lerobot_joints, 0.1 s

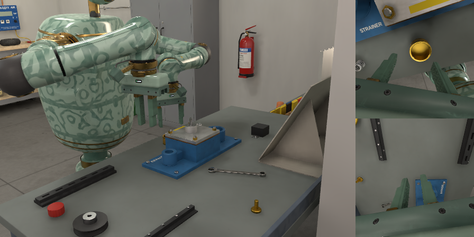R joints 92 71 -72 113 -133 129 95, 421 -359 213, 0 0 -100, -99 15 0, 23. L joints 83 17 -91 118 113 -112 88, 333 16 78, -1 1 -100, -77 -63 0, 68. Torso joints 330. Base. Camera 799 -1126 491, -34 89 -31, 94 35 -4
{"right_j1.pos": 91.9, "right_j2.pos": 70.7, "right_j3.pos": -71.8, "right_j4.pos": 113.2, "right_j5.pos": -132.8, "right_j6.pos": 129.1, "right_j7.pos": 94.7, "right_grip.pos": 21, "left_j1.pos": 83.5, "left_j2.pos": 16.6, "left_j3.pos": -91.4, "left_j4.pos": 118.2, "left_j5.pos": 113.1, "left_j6.pos": -112.4, "left_j7.pos": 87.7, "left_grip.pos": 62, "t1.pos": 329.6, "forward.pos": 0.0, "left.pos": 0.0, "turn_left.pos": 0.0}

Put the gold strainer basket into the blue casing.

{"right_j1.pos": 91.9, "right_j2.pos": 70.6, "right_j3.pos": -71.8, "right_j4.pos": 113.2, "right_j5.pos": -132.8, "right_j6.pos": 129.1, "right_j7.pos": 94.8, "right_grip.pos": 21, "left_j1.pos": 82.7, "left_j2.pos": 14.1, "left_j3.pos": -91.8, "left_j4.pos": 116.6, "left_j5.pos": 111.8, "left_j6.pos": -111.9, "left_j7.pos": 88.3, "left_grip.pos": 62, "t1.pos": 329.7, "forward.pos": 0.0, "left.pos": 0.0, "turn_left.pos": 0.0}
